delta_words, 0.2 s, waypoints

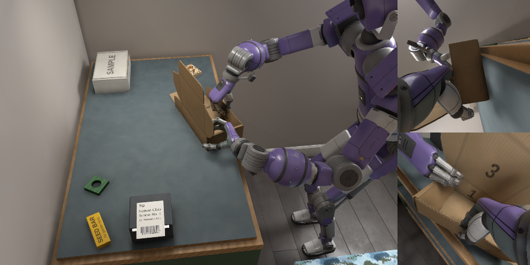R 99 873 1034, 19 98 5, -89 19 -42, 0, tips 14 35 123, 20 46 123, 3 47 122, -11 47 120. L 37 857 878, -87 38 31, -25 21 -95, 58, tips 15 -11 125, 18 -84 125, 4 -83 125, -12 -84 122. Base. Camera 1796, 0 69 72, 100 0 0

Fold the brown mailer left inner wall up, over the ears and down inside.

R right 2 down 18 away 1 tipaway 1 tipright 1 open 1t506540479i499481489m501494497r500497499 L right 1 down 16 near 2 tipnear 1 ccw 3 tipleft 2 close 1t500500500i506503500m500500500r500500500 B501500500
